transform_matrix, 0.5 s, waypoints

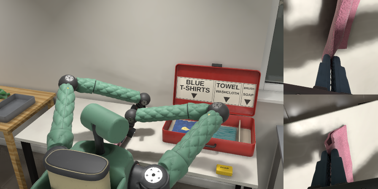R 533 115 92, 0 39 -92, -1 92 39, 4. L 765 116 92, -1 39 -92, -1 92 39, 4. Base. Camera -813 -510 1146, 84 30 -44, 32 -95 -3
right matrix: -1.000 -0.013 -0.003 0.533 -0.013 0.919 0.394 0.115 -0.002 0.394 -0.919 0.092; gripper: 0.004
left matrix: -1.000 -0.007 -0.006 0.765 -0.009 0.919 0.393 0.116 0.003 0.393 -0.919 0.092; gripper: 0.004
base: 0.000 0.000 0.000

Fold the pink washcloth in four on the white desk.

right matrix: -1.000 -0.010 -0.008 0.533 -0.013 0.893 0.450 0.084 0.002 0.450 -0.893 0.070; gripper: 0.000
left matrix: -1.000 -0.006 -0.001 0.765 -0.006 0.893 0.451 0.085 -0.002 0.451 -0.893 0.070; gripper: 0.000
